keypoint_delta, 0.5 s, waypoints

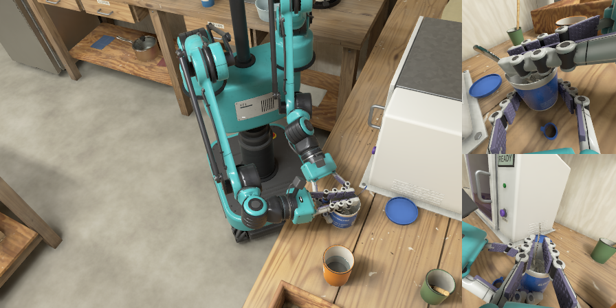R 193 917 575, 97 16 20, 20 0 -98, 17. L 180 988 577, 37 46 -81, -91 1 -41, 72. Camera 1014, -10 77 63, 99 13 0

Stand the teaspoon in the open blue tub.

R485495497499499505501499496 L500500500509500504491500496
